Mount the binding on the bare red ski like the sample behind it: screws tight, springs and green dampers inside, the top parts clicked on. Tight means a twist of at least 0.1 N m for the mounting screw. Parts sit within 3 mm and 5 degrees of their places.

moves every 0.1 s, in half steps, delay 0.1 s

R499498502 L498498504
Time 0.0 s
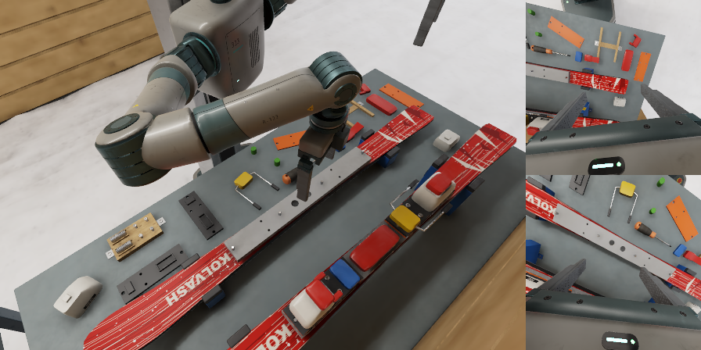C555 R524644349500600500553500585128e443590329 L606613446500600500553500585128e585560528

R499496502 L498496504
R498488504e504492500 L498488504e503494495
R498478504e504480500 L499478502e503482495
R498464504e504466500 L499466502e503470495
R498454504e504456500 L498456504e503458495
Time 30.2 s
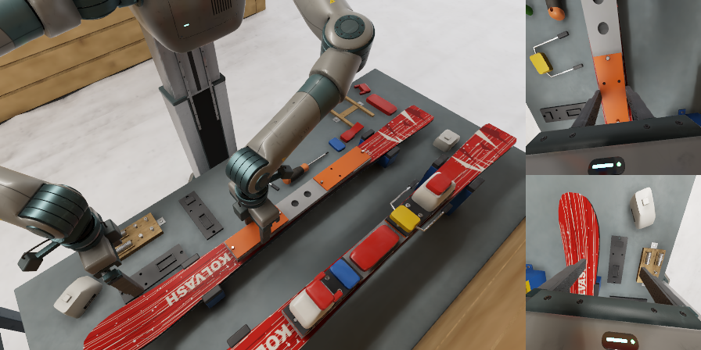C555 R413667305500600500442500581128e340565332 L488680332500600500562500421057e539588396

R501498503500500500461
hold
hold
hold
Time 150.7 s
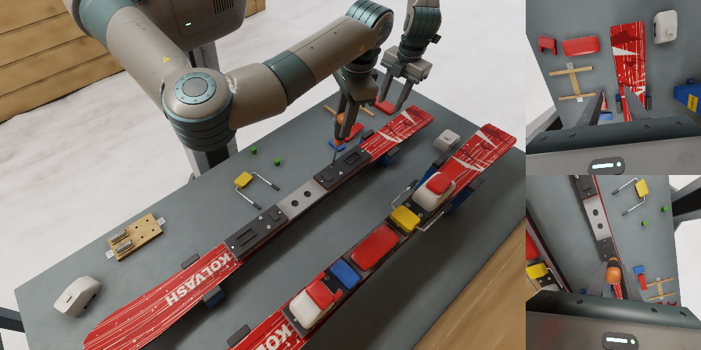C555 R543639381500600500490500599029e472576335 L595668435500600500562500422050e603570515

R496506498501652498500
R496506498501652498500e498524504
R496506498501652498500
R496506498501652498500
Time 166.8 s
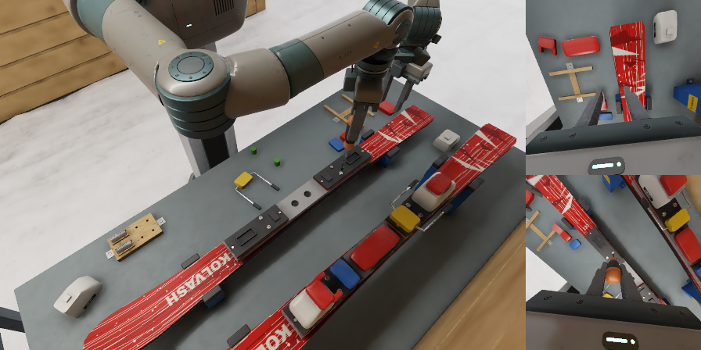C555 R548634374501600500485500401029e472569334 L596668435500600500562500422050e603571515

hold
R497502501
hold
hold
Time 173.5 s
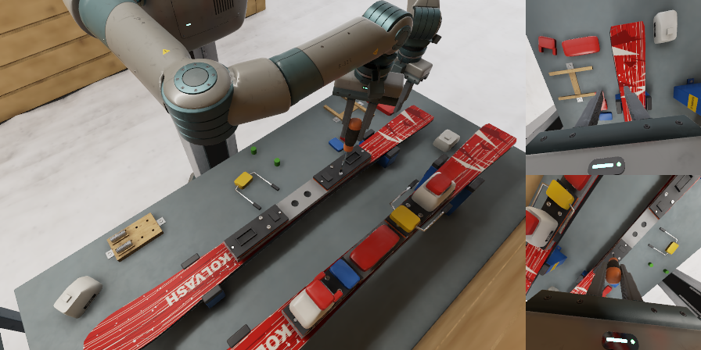C555 R548637374499600500403499522029e472573335 L596668435500600500562500422050e603571515

R496496500501350498500
R496498500500350500500
R496498500500350500500e504488502
R496498500500350500500
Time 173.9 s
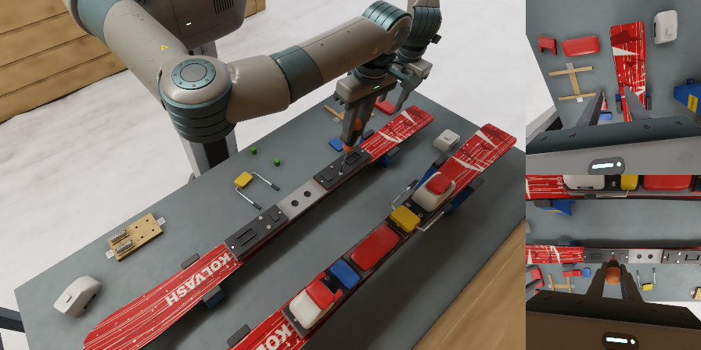C555 R548637374500600500419500441029e472571335 L596668435500600500562500422050e603570515

R497498501501360498500
R496506498501412498500
R496516500500476500500
R496516500500550500500
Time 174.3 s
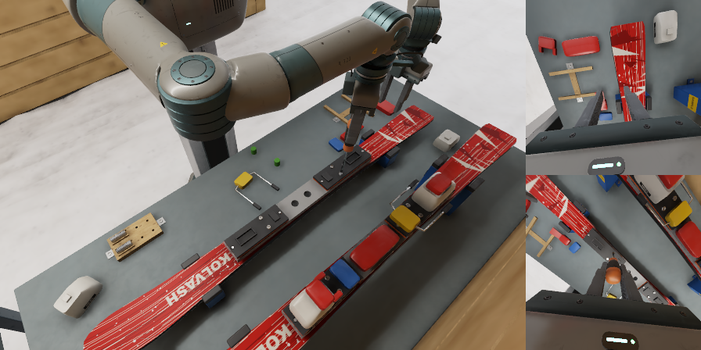C555 R548637374500600500475500403029e472570335 L596668435500600500562500422050e603570515

R497508501500602500500e504510504
R497506501500632500500e504510504
R497506501500646500500
R497506501500650500500
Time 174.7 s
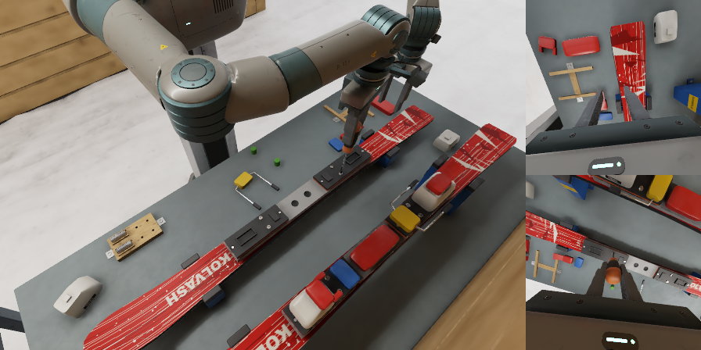C555 R548638374500600500422500437029e472571335 L595668435500600500562500422050e603570514

R497506501500652500500
R498506499500652500500
R498506499500652500500e504514504
R498506499500652500500
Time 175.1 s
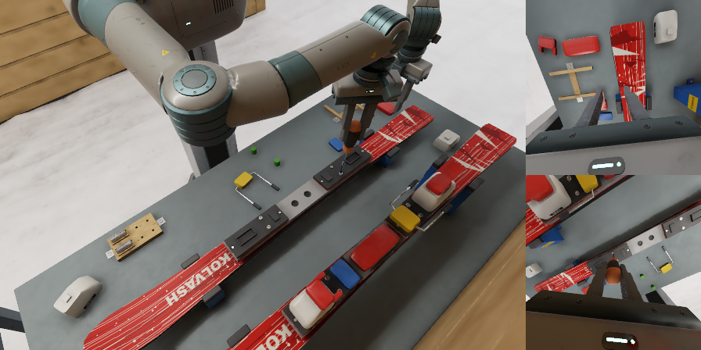C555 R548638374500600501402500518029e472574335 L595668435500600500562500422050e603570514

R498506499500652500500
R498506499499652502500
R498506499499652502500
R496506498499652502500
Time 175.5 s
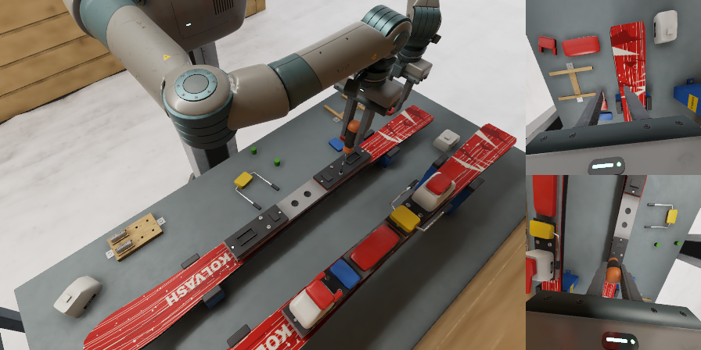C555 R549638374500600501449499586029e472576336 L595668435500600500562500422050e603571515

R496506498498652499500e502518505
R495506497500652500500
R495506497500652500500
R495506497500652500500
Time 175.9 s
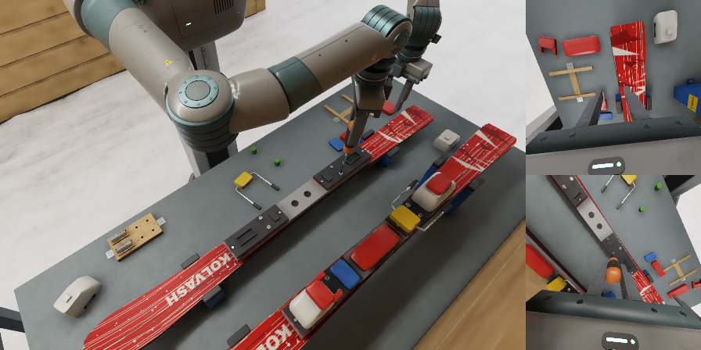C555 R549638374500600500521500598029e472578336 L595668435500600500562500422050e603570515

R496506500500652500500
R496506500499652502500e503522508
R496506500500652500500
R494506499500652500500
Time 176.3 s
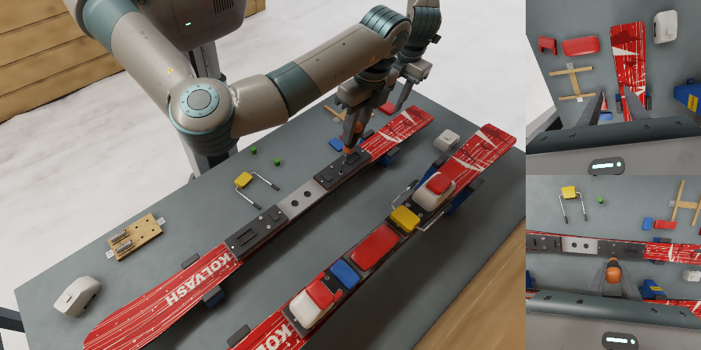C555 R548638374500600500592500538029e472583337 L595668435500600500562500422050e603570514

R494506499500644500500
R496506500500606500500
hold
hold
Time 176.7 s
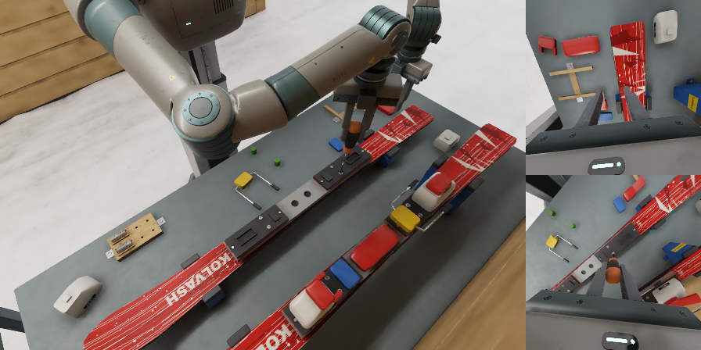C555 R548638374500600500597500478029e472586338 L595668435500600500562500422050e603570514

R496506500
hold
hold
R496496500500488500500e501476494
R496488500500468500500e503458490
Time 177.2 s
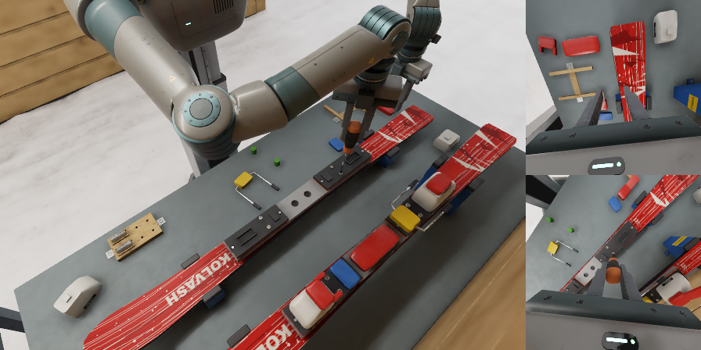C555 R548638374500600500596500472029e472586338 L595668435500600500562500422050e603570514

R497486501500430500500e503452490
R497486501500392500500e506464496
R497492501500366500500e504472497
R497496501500356500500e503480499
